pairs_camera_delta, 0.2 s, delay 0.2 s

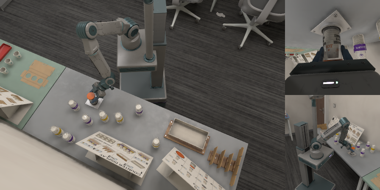R -369 22 1505, -67 59 44, 46 80 -38, 55. Base. Camera 1443, -4 -41 -91

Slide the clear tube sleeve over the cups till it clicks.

position x=+0 y=+6 z=+14 rotation rx=+0.1 ry=+0.2 rz=-0.1 grip=-11 | base forward=+0 left=+0 turn_left=+0.0
